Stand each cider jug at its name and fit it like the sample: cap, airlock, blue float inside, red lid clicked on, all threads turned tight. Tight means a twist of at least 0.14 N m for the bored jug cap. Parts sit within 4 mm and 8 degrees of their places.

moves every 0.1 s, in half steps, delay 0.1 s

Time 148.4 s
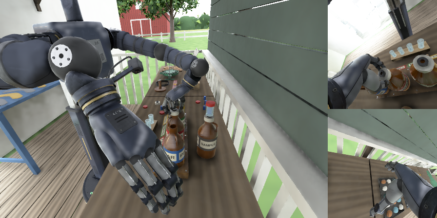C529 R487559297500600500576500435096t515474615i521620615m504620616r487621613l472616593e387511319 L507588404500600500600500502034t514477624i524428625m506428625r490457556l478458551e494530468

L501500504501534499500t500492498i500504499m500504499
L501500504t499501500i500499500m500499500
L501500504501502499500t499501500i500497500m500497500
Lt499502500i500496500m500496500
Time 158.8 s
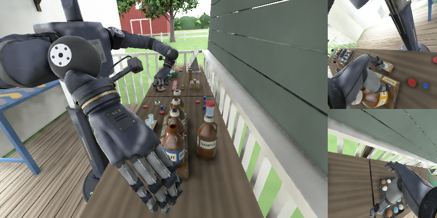C529 R487559297500600500576500435096t515474615i521620615m504620616r487621613l472616593e387511319 L488591489501600500574500567051t515486624i524420625m507420625r490459566l479461560e473529568

L479552607500478500500
L477556605501478499500
L479558601501478499500
L479562598500478500500
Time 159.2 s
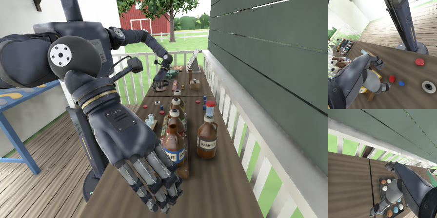C529 R487559297500600500576500435096t515474615i521620615m504620616r487621613l472616593e387511319 L483603513501600500562499579051t515486624i524420625m507420625r490459566l479461560e458515579

L480568597500480500500
L482576590500482500500
L484582577501484501500
L488576555501488501500
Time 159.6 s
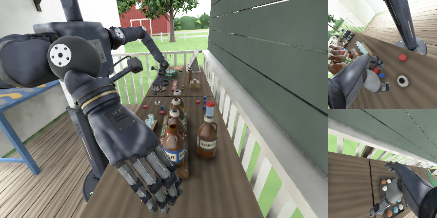C529 R487559297500600500576500435096t515474615i521620615m504620616r487621613l472616593e387511319 L479619534500600500549499587051t515486624i524420625m507420625r490459566l479461560e453509581

L493562531501494499500
L497538514
L498516504
L500504500500500500500
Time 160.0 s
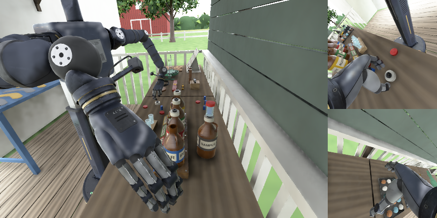C529 R487559297500600500576500435096t515474615i521620615m504620616r487621613l472616593e387511319 L478630540501600501545499589051t515486624i524420625m507420625r490459566l479461560e456515580

hold
hold
L497512497
L496528496
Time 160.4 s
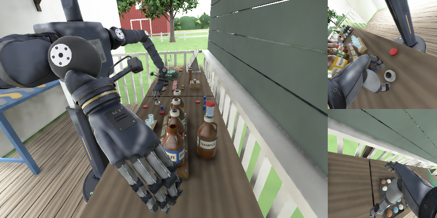C529 R487559297500600500576500435096t515474615i521620615m504620616r487621613l472616593e387511319 L478631540501600501545499589051t515486624i524420625m507420625r490459566l479461560e456516580

L497538497
L497538497
L499534499
L500526500
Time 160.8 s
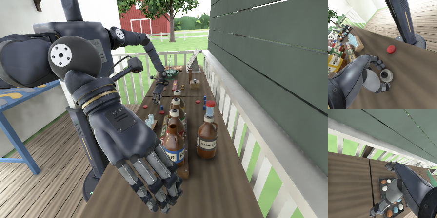C529 R487559297500600500576500435096t515474615i521620615m504620616r487621613l472616593e387511319 L477639539500600501545499589051t515486624i524420625m507420625r490459566l479461560e458522579

L500512500
hold
hold
L500500500t500491500i500508500m500508500
Lt500488500i500512500m500512500
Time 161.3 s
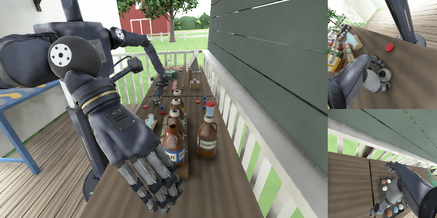C529 R487559297500600500576500435096t515474615i521620615m504620616r487621613l472616593e387511319 L477641539501600501545499589051t515486624i524420625m507420625r490459566l479461560e459524578

Lt500488500i500512500m500512500
Lt500497500i499500500m500501500l500500499
Lt501487497i499502499m499503498r500500497l500500498
Lt502478494i499506498m499507496l501500497
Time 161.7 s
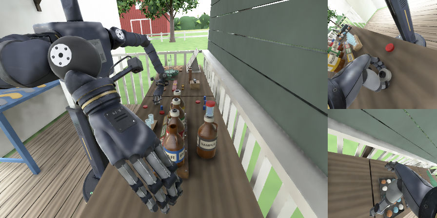C529 R487559297500600500576500435096t515474615i521620615m504620616r487621613l472616593e387511319 L477641539501600501545499589037t515480625i524427626m507428626r490459566l479461560e459524578

Lt502479494i499509498m499510496r500500497
Lt502478494i499513497m500513496r500500497l501499497
Lr500500497
Lt500486497i499510498m500509498r500500497l500500498
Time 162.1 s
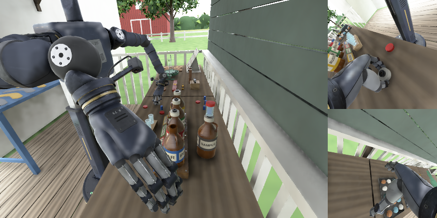C529 R487559297500600500576500435096t515474615i521620615m504620616r487621613l472616593e387511319 L477641539501600501545499589035t515477624i524427625m506427625r490460562l479461556e459524578

Lr500500497l500500498
L500486497500498500500i499509499l500500498
L500460492r500499497l500499498
L504436472500496500500
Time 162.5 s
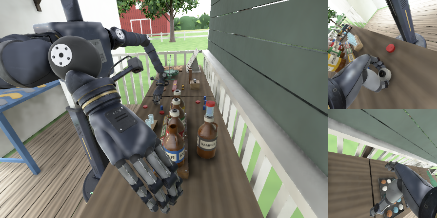C529 R487559297500600500576500435096t515474615i521620615m504620616r487621613l472616593e387511319 L477639539500600501544499590035t515478624i524427625m506428625r490460559l479460553e459523578

L508422444500490500500
L512418421500486500500r499499499l500499499
L515422407500482500500
L515430402499480501500
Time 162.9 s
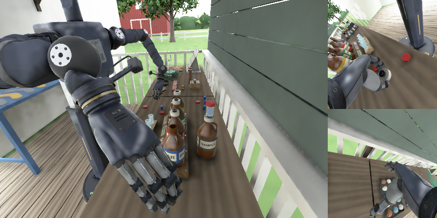C529 R487559297500600500576500435096t515474615i521620615m504620616r487621613l472616593e387511319 L479622525501600501537499593035t515478624i524428626m506428625r490458557l478459552e456514581

L517436397499480501500r500499499l500499499
L517442395499480501500
L517444392500480500500
L516446390500480500500
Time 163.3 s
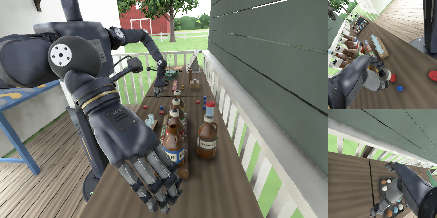C529 R487559297500600500576500435096t515474615i521620615m504620616r487621613l472616593e387511319 L483608502500600501523499597035t515478624i524428626m506428625r490457556l478458551e457514580

L516448390499478501500e542544472
L517450389499478501500e554546461
L519452388500478500500e561550452
L517456389500478500500e566552439
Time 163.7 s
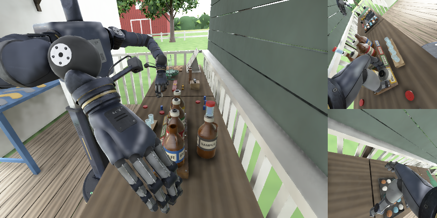C529 R487559297500600500576500435096t515474615i521620615m504620616r487621613l472616593e387511319 L487597477500600501508499600035t515478624i524428626m506428625r490457556l478458551e466524574

L517456386500478500500
L517458386499478501500
L517460386499478501500
L517460386499478499500
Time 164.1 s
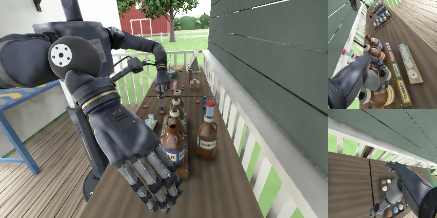C529 R487559297500600500576500435096t515474615i521620615m504620616r487621613l472616593e387511319 L491587452500600501491499600035t515478624i524428626m506428625r490457556l478458551e481536558

L517462386499478499500t500483496
L518464383500478500500t501481495i498510497m500510497
L518464383500478500500t501479495i498511498m500511497
L518466383499478499500t501481495m500510497
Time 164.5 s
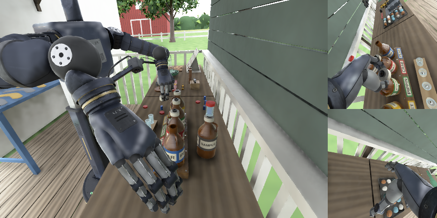C529 R487559297500600500576500435096t515474615i521620615m504620616r487621613l472616593e387511319 L495579426500600501475499597035t514478624i524428625m506428625r490457556l478458551e494543532

L518470383499480499500t502479495i499511498m500511497e522494374
L518474383499480499500t502478494i499512497e514486376
L519478382499478499500e502484376
L516486382499478499500e492484379
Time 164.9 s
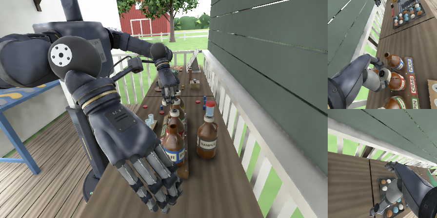C529 R487559297500600500576500435096t515474615i521620615m504620616r487621613l472616593e387511319 L499573400500600501459499591035t514478624i524428625m507428625r490457556l478458551e499542504

L518494383499478499500
L517506403500482500500
L510522434500488500500
L507524466499494499500
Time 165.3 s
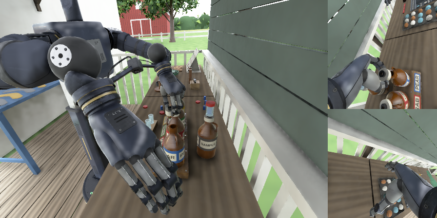C529 R487559297500600500576500435096t515474615i521620615m504620616r487621613l472616593e387511319 L502572376499600501446499584035t514478624i524428625m507428625r490457556l478458551e496539478

L503516492
hold
L500502503
hold
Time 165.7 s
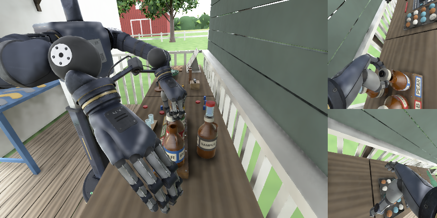C529 R487559297500600500576500435096t515474615i521620615m504620616r487621613l472616593e387511319 L503575374500600501445500583035t514478624i524428625m507428625r490457556l478458551e493539474

hold
hold
L501510501t504467489i498517495m499516494
L501520501t504463486i498519494m499519493
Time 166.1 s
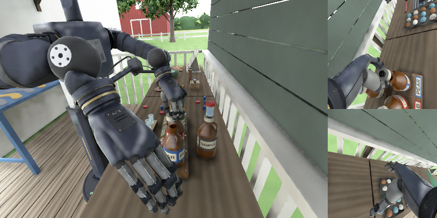C529 R487559297500600500576500435096t515474615i521620615m504620616r487621613l472616593e387511319 L503575374500600500445500584035t514478624i524428625m507428625r490457556l478458551e493540474

L503528500t504461485i498520494m499520492
L503532500
L500530500t504468490i497517496m500516495r500499499
L500524500499496499500t504472491i497514496m500514495
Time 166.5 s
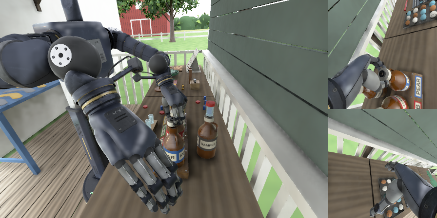C529 R487559297500600500576500435096t515474615i521620615m504620616r487621613l472616593e387511319 L503582374500600501445500584034t514478624i525429625m506429625r490457556l478458551e492542474

L499516501499476499500
L499510501500454500500
L499506499500434500500t503470490i498516496m499515495e483496461
L499506499500418500500t503468490i498517496m499516495e487466447
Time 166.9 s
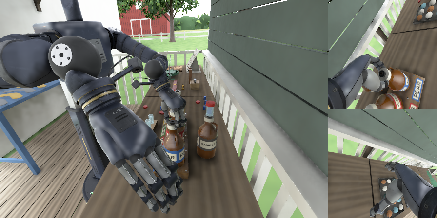C529 R487559297500600500576500435096t515474615i521620615m504620616r487621613l472616593e387511319 L503585374500600500426500567034t515478624i523428625m506428625r490457555l478458551e490545472

L497508500500412500500t504464487i498519495m499518494e486446434
L499510501501416501500t505461485i498521494m500520493e479444433
L499510501501436501500e474466445
L499510501501464499500
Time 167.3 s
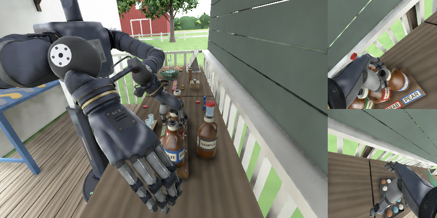C529 R487559297500600500576500435096t515474615i521620615m504620616r487621613l472616593e387511319 L503585374500600499401500512033t512477624i524429625m506428625r490457555l478458551e487536459

L499512501503506500500t508462485
L499512501501544501500
L499510501500574503500
L497508500500592503500
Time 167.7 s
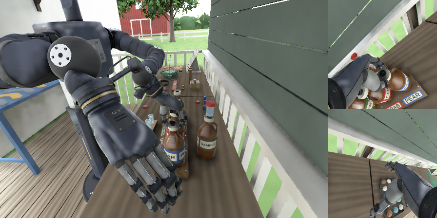C529 R487559297500600500576500435096t515474615i521620615m504620616r487621613l472616593e387511319 L503586374501600500403501524034t514478624i524429625m507429625r490457555l478458551e487534459

L499504499500600503500
L497504497499600501500
L497504497499596501500
L496504498500592500500e516486529
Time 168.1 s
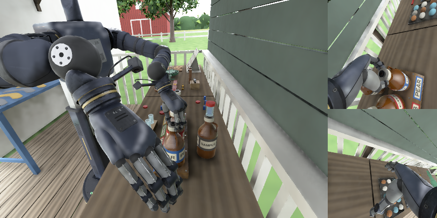C529 R487559298500600500576500435096t515474615i521620615m504620616r487621613l472616593e387511319 L503587374500600500444500583034t514478624i524429625m507429625r490457555l478458551e495535474

L499504499500584500500e512470510
L500502497499576501500e504478496
L499502496499572501500
L497502497499574501500t506462485i497519494m499518492
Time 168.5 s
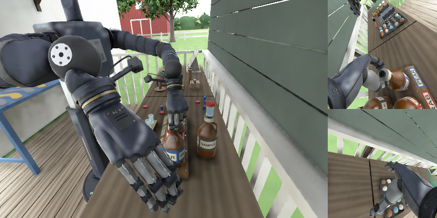C529 R487559297500600500576500435096t515474615i521620615m504620616r487621613l472616593e387511319 L504587374501600501502499600034t514478624i524429625m507429625r490457555l478458551e498530477

L497502497499578501500
L496504496499576501500e469500436
L496502496500568500500
L496502496500554500500t504460485m500517494
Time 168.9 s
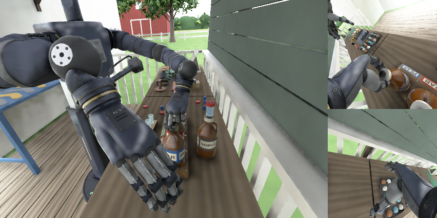C529 R487559298500600500576500435096t515474615i521620615m504620616r487621613l472616593e387511319 L504587374500600501554499584034t517479624i523429625m506430625r490457555l478458551e493532467

L493502495499530501500
hold
L497502500t502460484i499520494
L499502499
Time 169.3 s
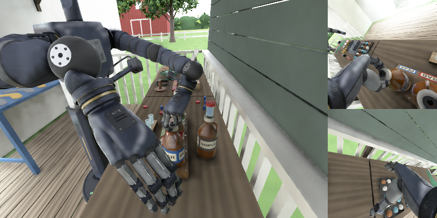C529 R487559297500600500576500435096t515474615i521620615m504620616r487621613l472616593e387511319 L503587374500600501569499572034t517479624i523429625m506430625r490457555l478458551e487531458

hold
hold
L499500499500500500500
L500500500t502460485
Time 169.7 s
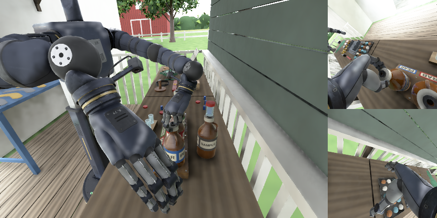C529 R487559297500600500576500435096t515474615i521620615m504620616r487621613l472616593e387511319 L504587374500600501569499573034t516479624i524429625m506430625r490457555l478458551e487530457

hold
hold
hold
hold
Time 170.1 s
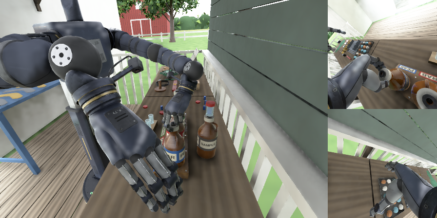C529 R487559297500600500576500435096t515474615i521620615m504620616r487621613l472616593e387511319 L504587374500600501569499573034t515479624i524429625m506430625r490457555l478458551e487530457

L500500500500500500500
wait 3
Lt502473492i498512497m500512496
Lt500493499i499503499m500503499
Lt500501500i500499500m500499500
Lt500502500i500498500m500498500
Lt500502500i500497500m500497500
Lt500505499i500495500m500495500r500501501l500500501
Lt500506499i500494500m500494499r500502504l500502504
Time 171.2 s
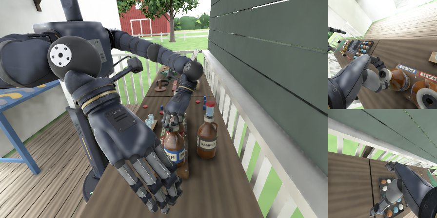C529 R487559297500600500576500435096t515474615i521620615m504620616r487621613l472616593e387511319 L504587374500600501569499573040t515482625i524427625m506427626r490457555l478458551e487530457

Lt500503500i500497501m500496500r500503505l500501503
Li499499500r500502506l501501504
Lt500498500r500501503
L500500500500494500500t500499500i500499500m500499500r500500502l501502504
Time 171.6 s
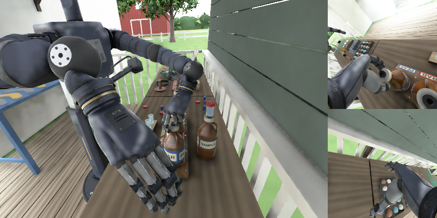C529 R487559297500600500576500435096t515474615i521620615m504620616r487621613l472616593e387511319 L504587374500600501569499573049t514487624i524422626m507422625r490460560l478459554e487530457

L497498500497472500500r500500502
L494498500497448500500i500499500l500501503
L497498503499434501500r500500502
L499498501499428501500r500500502e533486559
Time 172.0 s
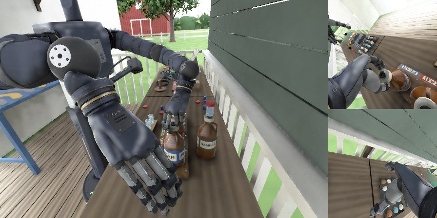C529 R487559297500600500576500435096t515474615i521620615m504620616r487621613l472616593e387511319 L503587373501600500552499585049t515486624i524421625m507421625r490460564l479461558e492532466

L497498500500426500500r500500502
L494500500501428501500e516482529
L496500498499430501500e503514519
L500500500499426501500e491546508
